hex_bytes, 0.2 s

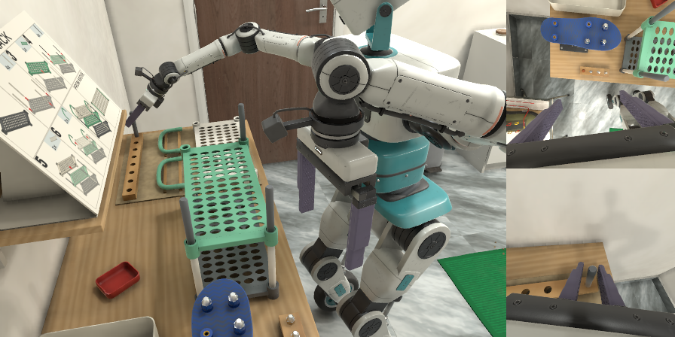R -495 690 1378, -70 71 7, 10 0 100, 32. L 94 441 476, 0 100 0, -39 0 92, 128. Base. Camera 786, -3 56 83, 100 5 0

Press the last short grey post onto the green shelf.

80480683A800800800C08800800800800800800000800800800
